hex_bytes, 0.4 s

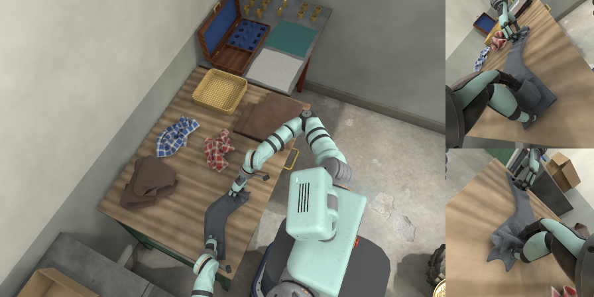R 3 1332 543, 0 100 0, -77 0 -63, 13, tips 14 32 101, 17 54 103, 3 62 104. L -106 1332 295, 0 100 0, 2 0 -100, 59, tips 13 -4 105, 17 -75 106, 3 -76 105. Base. Camera 2148, -4 86 50, 100 5 0

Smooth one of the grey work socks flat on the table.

7FD7B1804800800800D2E7F47938287FE8148198007E98077FE84B80680080080048A800800800800800800802816801800800800
